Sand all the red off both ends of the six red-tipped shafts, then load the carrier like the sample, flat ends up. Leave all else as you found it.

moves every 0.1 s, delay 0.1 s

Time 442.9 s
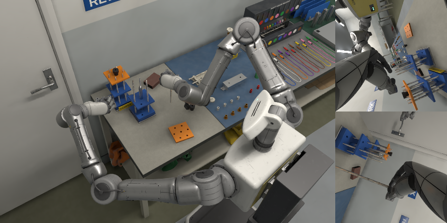C551 R499761515515536592401500516000t518543623i519559624m507548568r489546561e576694511 L425776488511534593401501511008t517467622i518431624m507454580r489457571e441779378

R446491496500489500500t500513494e479511493
R448491496501489501500t500513494e479512493
R451492496501490501500t500513494e479513493
R461496497500492501500t500513494e483512495
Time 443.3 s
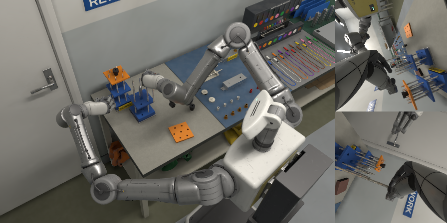C551 R476758513503535594400501503000t518543623i519559624m507548568r489546561e567697506 L425776489511534593401501511008t517467622i518431624m507454580r489457571e441779378

R473500499500494501500t500513494
R487501500500496501500t500513494
Rt500513494
Rt500513494
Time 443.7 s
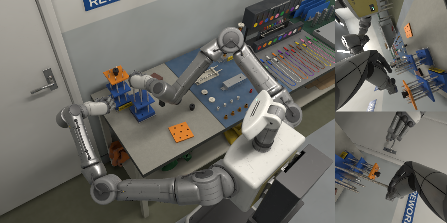C551 R463757512495534594400500495000t518543623i519559624m507548568r489546561e562700504 L425776489511534593401501511008t517467622i518431624m507454580r489457571e441779378

Rt500513494
Rt500513494
Rt500513494
R501500499t500513494
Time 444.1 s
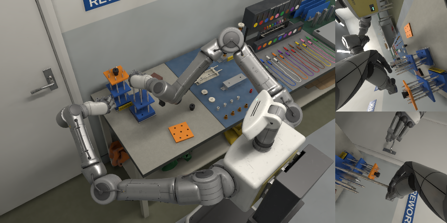C551 R463757512494534594400500494000t518543623i519559624m507548568r489546561e562700504 L425776489511534593401501511008t517467622i518431624m507454580r489457571e441779378

R502501498t500513494
R502501496t500513494
R502501496t499513494
R502502496t499513494
